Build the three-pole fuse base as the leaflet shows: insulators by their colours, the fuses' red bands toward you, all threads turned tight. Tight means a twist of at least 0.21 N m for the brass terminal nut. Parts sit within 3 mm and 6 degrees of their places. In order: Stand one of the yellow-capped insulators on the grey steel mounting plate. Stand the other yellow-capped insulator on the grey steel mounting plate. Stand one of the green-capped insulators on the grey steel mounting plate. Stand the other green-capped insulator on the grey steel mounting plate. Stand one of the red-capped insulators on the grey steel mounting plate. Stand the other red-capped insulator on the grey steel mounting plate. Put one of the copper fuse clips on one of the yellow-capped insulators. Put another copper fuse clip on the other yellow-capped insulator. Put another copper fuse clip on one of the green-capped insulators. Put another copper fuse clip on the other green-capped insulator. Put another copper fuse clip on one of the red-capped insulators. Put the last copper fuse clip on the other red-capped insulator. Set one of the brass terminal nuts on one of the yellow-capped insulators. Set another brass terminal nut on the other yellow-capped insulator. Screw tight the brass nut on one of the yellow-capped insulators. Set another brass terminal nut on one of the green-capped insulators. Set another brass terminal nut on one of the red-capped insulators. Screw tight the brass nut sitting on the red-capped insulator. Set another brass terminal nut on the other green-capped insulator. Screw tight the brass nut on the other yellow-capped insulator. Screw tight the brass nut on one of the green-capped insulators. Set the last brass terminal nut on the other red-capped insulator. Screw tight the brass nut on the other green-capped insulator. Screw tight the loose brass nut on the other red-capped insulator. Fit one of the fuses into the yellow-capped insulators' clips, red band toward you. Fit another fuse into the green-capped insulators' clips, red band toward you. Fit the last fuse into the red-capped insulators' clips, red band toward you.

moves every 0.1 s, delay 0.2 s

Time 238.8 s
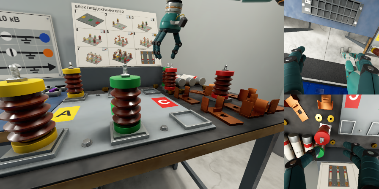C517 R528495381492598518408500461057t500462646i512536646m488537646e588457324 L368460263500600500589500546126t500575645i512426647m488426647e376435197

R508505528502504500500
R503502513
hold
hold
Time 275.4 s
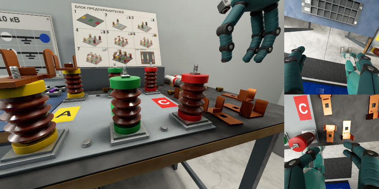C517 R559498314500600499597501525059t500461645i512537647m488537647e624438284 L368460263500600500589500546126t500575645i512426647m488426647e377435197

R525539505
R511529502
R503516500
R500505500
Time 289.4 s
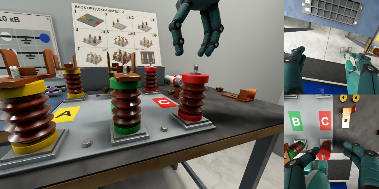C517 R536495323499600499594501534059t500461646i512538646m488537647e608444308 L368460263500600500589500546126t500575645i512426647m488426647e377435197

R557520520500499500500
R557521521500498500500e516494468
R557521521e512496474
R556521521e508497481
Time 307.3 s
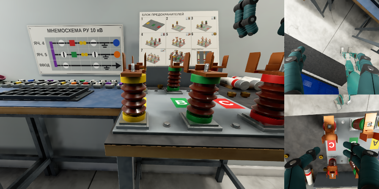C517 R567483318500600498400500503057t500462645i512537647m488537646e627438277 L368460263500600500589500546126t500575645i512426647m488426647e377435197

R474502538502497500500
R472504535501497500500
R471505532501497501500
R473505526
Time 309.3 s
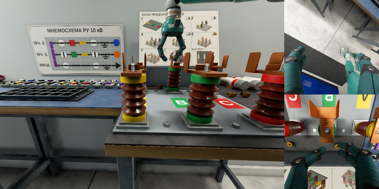C517 R531500381500600499400500497025t500480644i512522646m488522645e582454326 L368460263500600500589500546126t500575645i512426647m488426647e377435197

R491544518501504500500
R494530512501503500500
R498515506501502500500
hold
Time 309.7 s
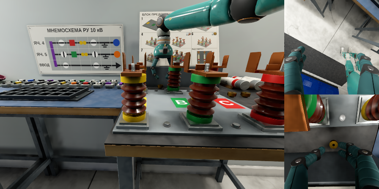C517 R526520391500600500400500502032t500475646i512524646m488524647e569464330 L368460264500600500589500546126t500575645i512426647m488426647e377435197

R500500500
hold
R500501500
R499508500
R498515500t500504500i500497500m500496500
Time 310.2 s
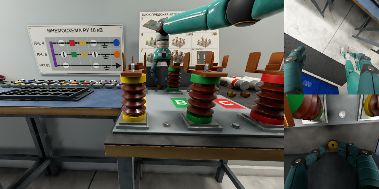C517 R526523392500600500400500503032t500475646i512524646m488524647e567466331 L368460263500600500589500546126t500575645i512426647m488426647e377435197

R498516499t500505500i500496500m500495500
R499513499t500505500i500496500m500495500
R499508500t500505500i500496500m500495500
Rt500505500i500496500m500495500
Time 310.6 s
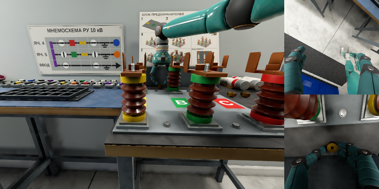C517 R525528392500600500400500503028t500477646i512523646m488522647e567468330 L368460263500600500589500546126t500575645i512426647m488426647e377435197

R500501500t500501500i500496500m500498500
Rt500499500i500496501m500500499
Rt500502499i500501500m500498499
Rt500507498i500499499m500495499
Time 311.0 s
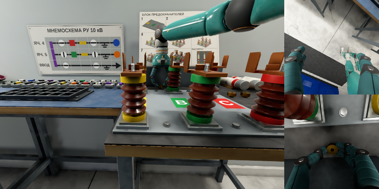C517 R525530392500600500400500503020t500481646i512518646m488519647e567469331 L368460263500600500589500546126t500575645i512426647m488426647e377435197

Rt500511496i500496498m500493498
Rt500509497
R500499500i500495498
R500493500i500494498m500493498
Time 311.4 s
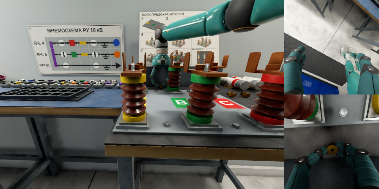C517 R525530392500600500400500503019t500482645i512518646m488518647e567469331 L368460263500600500589500546126t500575645i512426647m488426647e377435197

R499484499
R495472496
R490463493
R486458489t500509497i500493498m500492498
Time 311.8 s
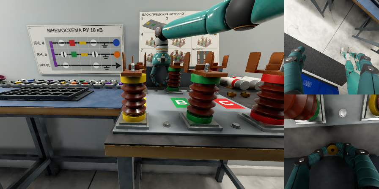C517 R525527392500600500400500503018t500483645i512518646m488518647e567468330 L368460263500600500589500546126t500575645i512426647m488426647e377435197

R483457487
R479457484500501501500
R474459481m500492497e491480499
R467465475e486482500
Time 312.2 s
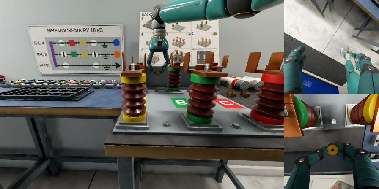C517 R519510388500600500400500503018t500483645i512518646m488518647e566460330 L368460263500600500589500546126t500575645i512426647m488426647e377435197

R460473469e483486500
R466486472
R478496480
R490501489
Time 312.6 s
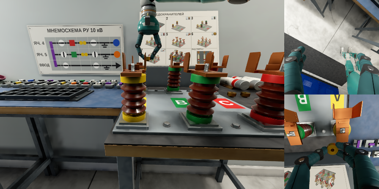C517 R505494377499600500400499504018t500483645i512517646m488518647e561453330 L368460263500600500589500546126t500575645i512426647m488426647e377435197

R497500497
hold
hold
R500502495500500499500
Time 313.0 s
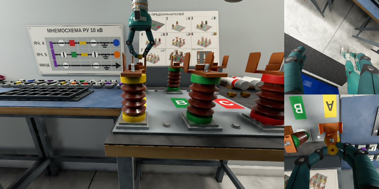C517 R499493371500600500400500504018t500483645i512517646m488517647e559453330 L368460263500600500589500546126t500575645i512426647m488426647e377435197

R500503492
R501504494
R500505498499500500500
R500507500
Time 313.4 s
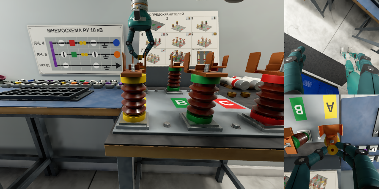C517 R499494369500600500400500504018t500483645i512517646m488517647e560453330 L368460263500600500589500546126t500575645i512426647m488426647e377435197

R500507500
R500504500
hold
hold
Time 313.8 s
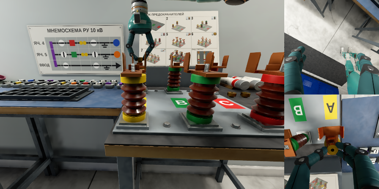C517 R499497369501600499400501504018t500483645i512517646m488517647e560454330 L368460263500600500589500546126t500575645i512426647m488426647e377435197

R500503500
R500505500t500507497i500495498m500494498
R500504500t500502499i500498499m500498499
R500500500t500499500i500501500m500501500
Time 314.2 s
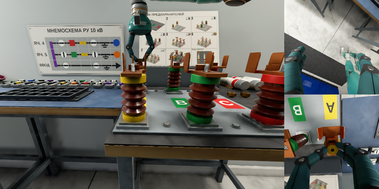C517 R499498369501600499400501504018t500483645i512517646m488517647e561455330 L368460263500600500589500546126t500575645i512426647m488426647e377435197

Rt500498500i500503500m500503500
R500499500t500497500i500504500m500504500
R500493500t500497500i500504500m500504500
R500485499
R499474496t500498500i500501500e498482497
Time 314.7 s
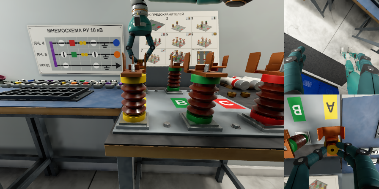C517 R499498369500600499400501504023t500480645i512520646m488520646e561455330 L368460263500600500589500546126t500575645i512426647m488426647e377435197

R499467493e499472495
R500471492e501474494 Le500500500
R500482492t500499500e502482495
R500493495e502490497
